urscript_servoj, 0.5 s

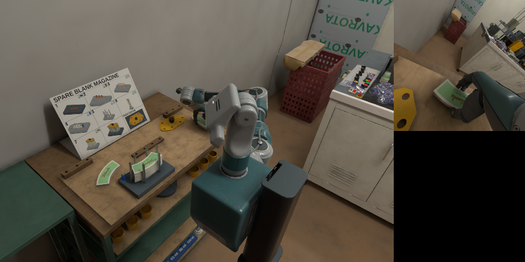R joints 96 64 -107 85 63 -100 124, 519 -487 36, 0 0 -100, -23 -97 0, 46, tips 16 16 124, 24 76 126, 6 78 125, -9 40 61, -21 40 55. Torso joints 634. Base. Camera -206 537 936, 47 -64 -61, -78 -62 5
servoj([1.6767, 1.1224, -1.8721, 1.4769, 1.0952, -1.7372, 2.1569])
rq_move(132)
set_thumb([0.016, 0.016, 0.124])
set_index([0.024, 0.076, 0.126])
set_middle([0.006, 0.078, 0.125])
set_ring([-0.009, 0.040, 0.061])
set_little([-0.021, 0.040, 0.055])
set_torso([0.634])
set_base([0.000, 0.000, 0.0000])

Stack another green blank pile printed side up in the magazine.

servoj([1.7926, 1.1410, -1.8316, 1.8605, 1.0826, -1.8309, 2.0803])
rq_move(170)
set_thumb([0.016, 0.028, 0.123])
set_index([0.024, 0.071, 0.125])
set_middle([0.006, 0.071, 0.124])
set_ring([-0.010, 0.040, 0.057])
set_little([-0.021, 0.040, 0.052])
